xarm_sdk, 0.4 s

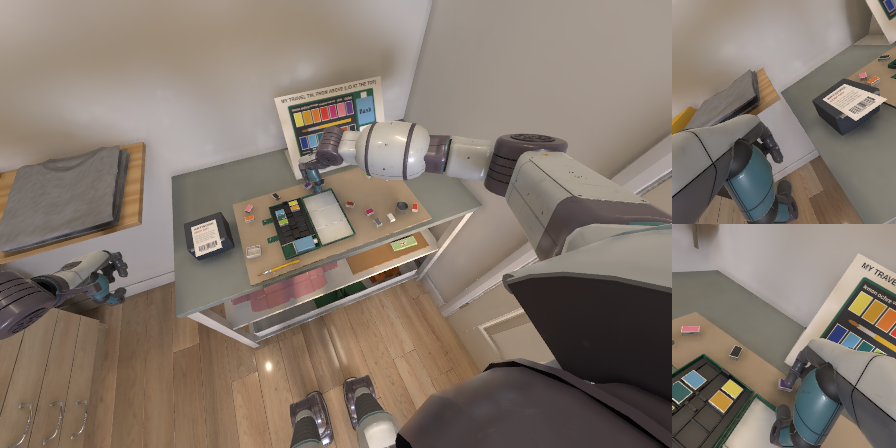R 720 -124 52, -12 8 -99, 97 21 -10, 17, tips 24 32 133, 26 84 135, 8 54 93. L 483 441 112, -1 0 -100, -100 -8 1, 17, tips 24 -32 133, 26 -84 135, 8 -54 93. Camera 99 -22 733, 53 -17 -83, -31 -95 0
right.set_servo_cartesian([719.6, -124.0, 51.5, -174.1, -5.7, 101.8])
right.set_gripper_position(124)
right.move_thumb(24.2, 31.6, 133.5)
right.move_index(25.6, 84.4, 135.2)
right.move_middle(8.1, 54.3, 92.8)
left.set_servo_cartesian([482.5, 440.6, 111.9, 179.6, -0.1, -85.5])
left.set_gripper_position(120)
left.move_thumb(24.3, -32.0, 132.9)
left.move_index(25.7, -84.0, 134.9)
left.move_middle(8.4, -54.4, 92.9)

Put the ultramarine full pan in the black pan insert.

right.set_servo_cartesian([757.5, -175.6, 40.1, -179.1, -0.3, 73.4])
right.set_gripper_position(123)
right.move_thumb(24.2, 31.0, 133.5)
right.move_index(25.3, 84.9, 135.1)
right.move_middle(8.1, 54.4, 93.0)
left.set_servo_cartesian([482.7, 440.6, 111.8, 179.6, 0.0, -85.5])
left.set_gripper_position(123)
left.move_thumb(24.2, -31.7, 133.0)
left.move_index(25.7, -84.2, 134.9)
left.move_middle(8.4, -54.4, 92.8)
